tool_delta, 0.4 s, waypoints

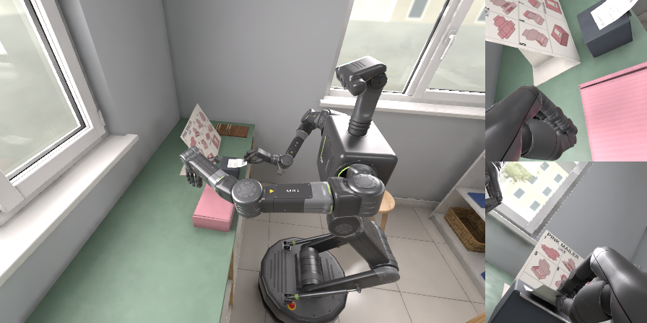R 44 764 1006, -86 50 11, -49 -87 7, 0, tips 15 39 124, 20 49 125, 4 51 125, -12 46 121, -28 49 110. L -178 732 767, 3 98 -17, 18 -17 -97, 0, tips 15 -42 124, 21 -51 126, 5 -50 125, -13 -51 122, -28 -53 109. Base. Camera 1611, 2 61 79, 100 -3 0

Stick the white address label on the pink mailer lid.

R503541458500500500500t502513496i500493498m500497498r500499500l500500500 L500500501500501500501t500498499i500501499m499501499r500499500l500499500 B500500500
